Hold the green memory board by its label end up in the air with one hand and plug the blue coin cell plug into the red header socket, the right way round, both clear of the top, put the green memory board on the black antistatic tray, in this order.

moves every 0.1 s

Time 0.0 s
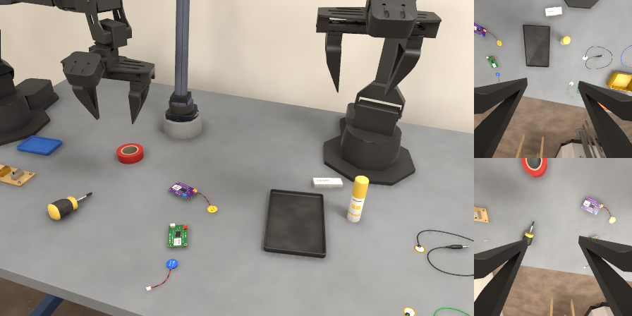C534 R445590415499600501599501484066 L546562384501600501599500484066

R500489500498500498470 L500496501498500501486
R501494498498499498500 L500497501499501501500
R503501495497498499500 L498499502499503502500
R506507490495496499500 L496501501499506503500
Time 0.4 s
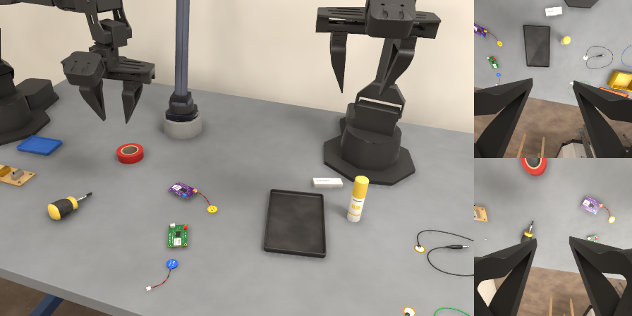C534 R445591414500600500599500485037 L545562384500600501599500483052

R510512484492494498500 L493503501499509505500
R514516478489491497500 L489506500499513507500
R517518473485489496500 L486510499500517509500
R519520468483487495500 L483513498500520510500
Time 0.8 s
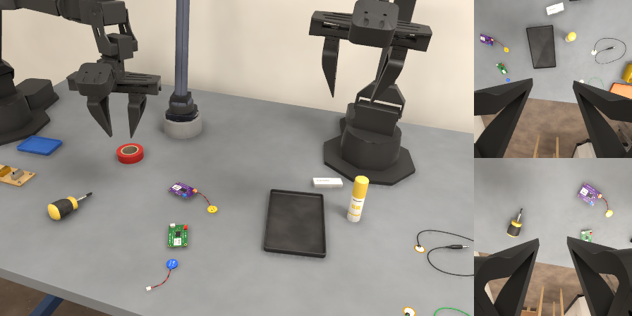C534 R449595408502600491600497493036 L543564384495600502596505471052

R521521465481486495500 L482515497501521511500
R521522462480486494500 L481516497501522511500
R521523459479486494500 L481516498501522511500
R521523458479486494500 L481515498501523511500
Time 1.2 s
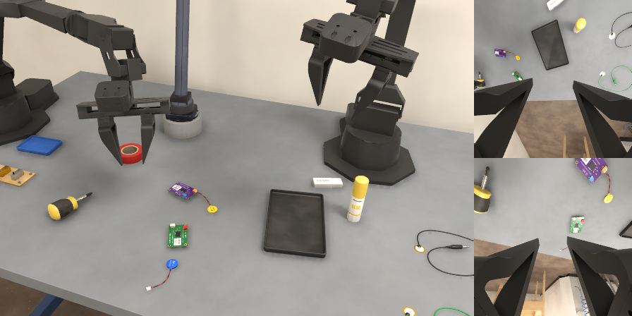C534 R456604396511595470599492511036 L536569383483598506583517446052

R521522457479486494500 L481515498501522512500
R520521457479486494500 L481515498501522512500
R519520458479486494500 L480515498501522512500
R519520459480486494500 L480515498500522512500
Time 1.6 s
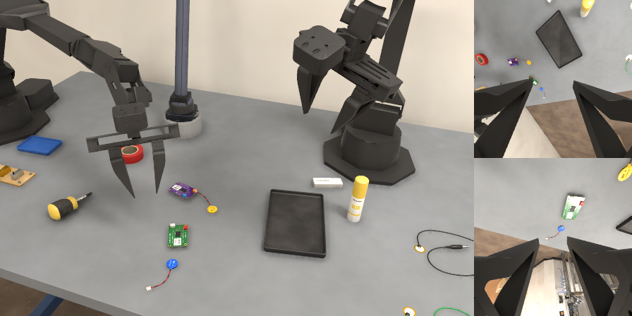C534 R462611383523585453596490528036 L530574383474596512564527428052

R519522460480487495500 L480514498500523512500
R519521461481488495500 L480513497500523512500
R520519464483489494500 L479512496500523512500
R518517468485491494500 L479511496500522512500
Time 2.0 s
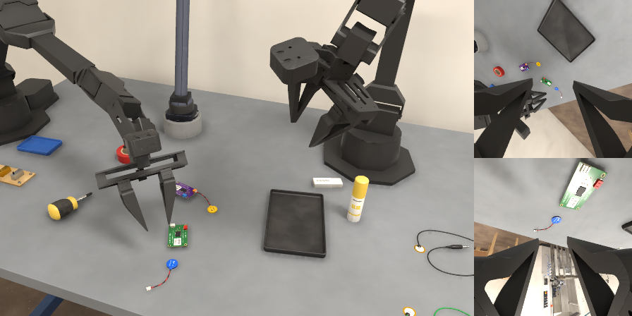C534 R468620373533575442591492541036 L524578382466592520540533414052

R516515472487493495500 L478509496500523512500
R513510477490495496500 L477507497499523513500
R511506483493496496500 L477507498499523513500
R508500488495497497500 L477509499500523512500
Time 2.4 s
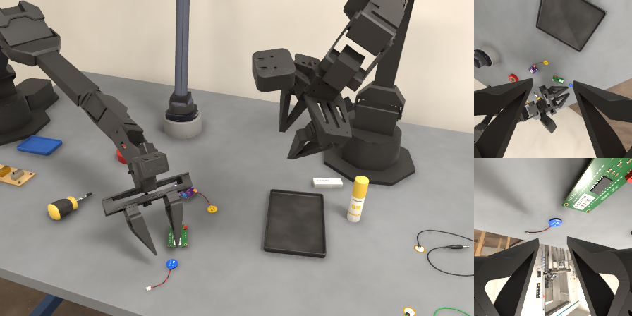C534 R471627367538569438588493547036 L518582382461587529513537408052

L478510499500523512500
L479511499500524512500
L479511499500524512500
L479511499500524512500
